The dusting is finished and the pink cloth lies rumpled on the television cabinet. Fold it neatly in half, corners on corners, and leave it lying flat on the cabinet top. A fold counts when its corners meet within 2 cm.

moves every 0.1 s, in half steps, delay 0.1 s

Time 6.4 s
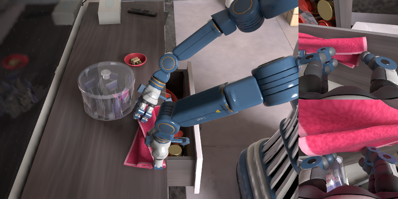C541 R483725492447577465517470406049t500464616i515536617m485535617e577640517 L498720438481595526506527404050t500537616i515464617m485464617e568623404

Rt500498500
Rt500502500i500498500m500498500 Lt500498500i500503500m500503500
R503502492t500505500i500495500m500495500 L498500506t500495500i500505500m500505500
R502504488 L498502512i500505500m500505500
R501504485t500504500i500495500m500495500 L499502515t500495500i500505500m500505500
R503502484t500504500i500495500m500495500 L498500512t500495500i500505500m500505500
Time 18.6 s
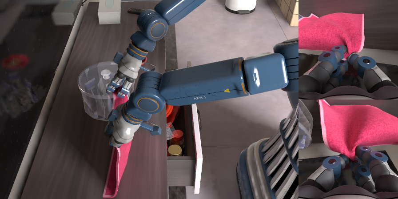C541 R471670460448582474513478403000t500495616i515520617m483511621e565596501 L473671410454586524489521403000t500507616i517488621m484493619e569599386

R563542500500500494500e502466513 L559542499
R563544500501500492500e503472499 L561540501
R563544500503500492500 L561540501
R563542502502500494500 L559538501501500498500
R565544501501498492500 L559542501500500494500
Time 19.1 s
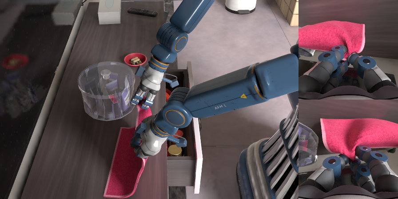C541 R489682460454585476512478403000t500495616i515520617m483511621e566587502 L490683410454586524489521403000t500507616i517488621m484493619e574592377

R563542500501498492500 L559542501500500494500
R561542501500500494500 L557538500500500494500
R557538500500500494500 L553534499500500494500
R551532500502500494500 L544530500499500496500
R534522501501500496500 L531520502499500496500
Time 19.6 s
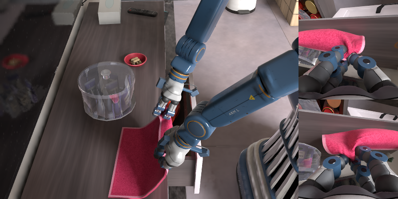C541 R505694460459588475511478403000t500495616i515520617m483511621e567583495 L505694410459588524491522403000t500507616i517488621m484493619e575588377

R519512500 L519512500
R510506501501500498500 L511506499
hold
R500498500
hold
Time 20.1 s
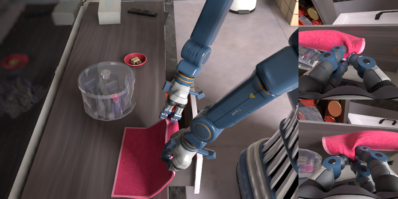C541 R509697460461589476510478403000t500495616i515520617m483511621e568583491 L509697410460589524491522403000t500507616i517488621m484493619e574586380

hold
hold
R493502502498502499500 L491502503500502500500
R484506505499506497500 L479504506499506497500
R468512508500510494500 L461508508500508494500
R454516512501512490500 L446512511500510494500
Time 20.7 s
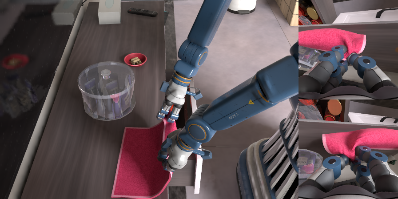C541 R506698461462589477507478403000t500495616i515520617m483511621e567585494 L506697411463589524488522403000t500507616i517488621m484493619e574590377

R447520514504512489500 L439516511498510493500
R446520511508510490500 L439516511494508492500
R451518507511508491500 L445518507491502491500
R454518504511504491500 L449518506486498491500
R458516505511506499500 L449518506484494499500
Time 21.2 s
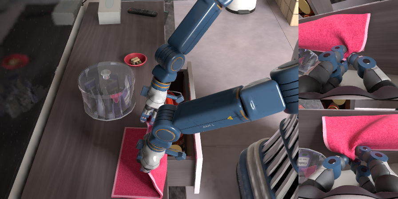C541 R492703463469594486496484401000t500495616i515520617m483511621e565604499 L490702414472593522485518403000t500507616i517488621m484493619e571611385

R462512506511508512500 L450518504483494507500
R463504502509508522500 L453516501484494516500
R465502503508506526500 L457516502486492523500
R470502502509506524500 L463512502487494525500
R477502501506506521500 L472508503489496521500
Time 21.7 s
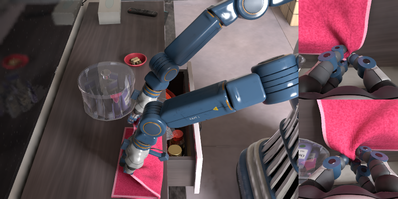C541 R482706465455589497491492401000t500495616i515520617m483511621e568617491 L477708416461592507489503401000t500507616i517488621m484493619e567622404

R483500501503504516500 L478506501492498516500
R489500501503502509500 L487504502494498511500
hold
L498500499499500502500
R499498502
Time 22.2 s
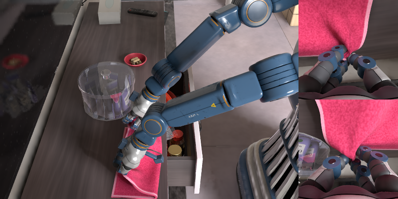C541 R479706465447585501489494401000t500495616i515521617m483511621e570620487 L473709416451587502491497400000t500507616i517488621m484493619e567624408

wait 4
L501500498
hold
hold
hold
Rt500500499i500501500m502498500 Lt500500499i498502499m501497501
Rt500484504i500511501m502513502 Lt500517503i498486501m501481503
Rt500467503i500521501m502527500 Lt500534502i498471499m501465501
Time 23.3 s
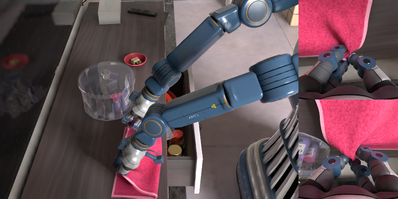C541 R479706465447585501489494401000t500495616i515521617m483511621e570620487 L473709416451587502491497400000t500507616i517488621m484493619e567625408

Rt500461500i500523500m502532497 Lt500536500i498470497m500466499
Rt500472498 Lt500526498
Rt500481496i500510499m500518496 Lt500516497i500484496m500483496
Li500491498
hold
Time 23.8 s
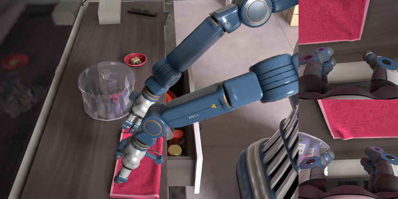C541 R479706465447585501489494401064t500457617i515544618m485542618e570620487 L473709416451587502491497400063t500544617i515458618m485458619e567625408

hold
Rt500499500
hold
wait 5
R503492499 L502492501
R507484498 L508484501
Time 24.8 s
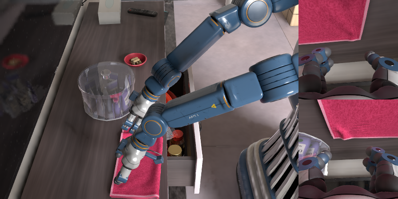C541 R479706465447585501489494401070t500453616i515545617m485545618e570620487 L473709416451587502491497400070t500547616i515455617m485454617e567625408

R520472498 L520470498
R537462498 L537462498
R547462499 L547462499
R551474500 L551472498e496414488
R544484502 L545486498
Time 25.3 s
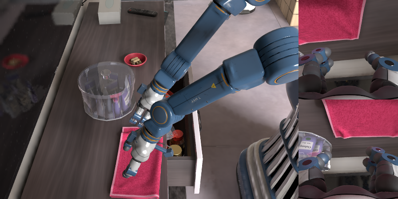C541 R487698464447584500489494401070t500453616i515545617m485545618e568600483 L481701415450587502491497400070t500547616i515455617m485454617e565605401

R529490501 L530492499
R515494501 L516494501
hold
hold
hold
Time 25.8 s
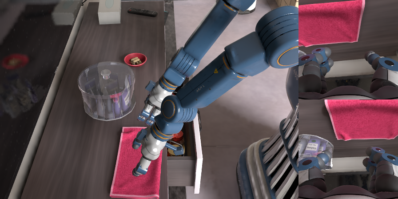C541 R492696464447585501489494401070t500453616i515545617m485545618e571592476 L487699415451587502491497400070t500547616i515455617m485454617e565594402

hold
hold
hold
hold
hold
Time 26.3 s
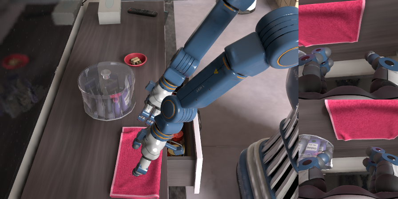C541 R492696464447585501489494401070t500453616i515545617m485545618e571592476 L487699415451587502491497400070t500547616i515455617m485454617e565595402

hold
hold
hold
hold
hold
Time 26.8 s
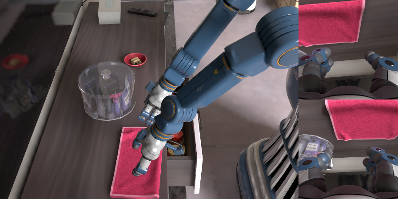C541 R492696464447585501489494401070t500453616i515545617m485545618e571592476 L487699415451587502491497400070t500547616i515455617m485454617e565595402

done
